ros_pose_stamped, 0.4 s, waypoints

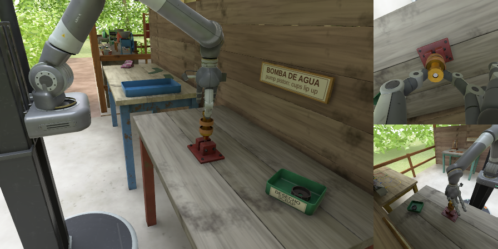R 598 -192 1013, 0 0 -100, 39 92 0, 28, tips 0 -27 175, 30 116 164, 0 24 177, -30 116 164. Camera 184 -966 1334, 36 85 -40, 92 -38 1
pose: {position: {x: 0.5978, y: -0.1920, z: 1.0134}, orientation: {x: 0.201, y: 0.980, z: 0.001, w: 0.001}}
gripper: {position: 0.0281}
thumb: {thumb_x: 0.0000, thumb_y: -0.0275, thumb_z: 0.1751}
index: {index_x: 0.0303, index_y: 0.1162, index_z: 0.1639}
middle: {middle_x: 0.0000, middle_y: 0.0239, middle_z: 0.1771}
ring: {ring_x: -0.0303, ring_y: 0.1161, ring_z: 0.1639}

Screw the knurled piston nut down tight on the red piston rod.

pose: {position: {x: 0.5979, y: -0.1923, z: 1.0132}, orientation: {x: 0.599, y: 0.801, z: 0.001, w: 0.001}}
gripper: {position: 0.0131}
thumb: {thumb_x: 0.0000, thumb_y: -0.0134, thumb_z: 0.1711}
index: {index_x: 0.0303, index_y: 0.1032, index_z: 0.1726}
middle: {middle_x: 0.0000, middle_y: 0.0045, middle_z: 0.1701}
ring: {ring_x: -0.0303, ring_y: 0.1031, ring_z: 0.1725}
